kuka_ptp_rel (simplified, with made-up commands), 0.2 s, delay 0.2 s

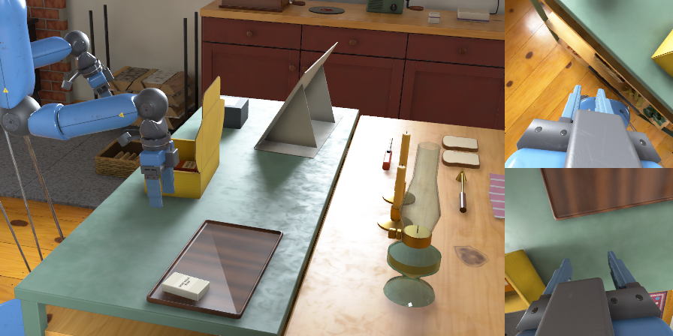R joints 27 -5 111 0 -101 6, 383 -370 96, 8 -4 -100, -54 -84 -1, 69. L joints 8 -29 130 4 -76 -8, 351 241 118, 43 0 -90, 0 -100 0, 30. Torso joints 768. Base. Camera 105 -1846 819, 29 87 -40, 95 -31 3

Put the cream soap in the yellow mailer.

R: PTP_REL {A1 5.63, A2 4.93, A3 -6.37, A4 0.15, A5 0.48, A6 -3.85}
L: PTP_REL {A1 0.03, A2 0.06, A3 -0.05, A4 0.02, A5 -0.03, A6 -0.03}
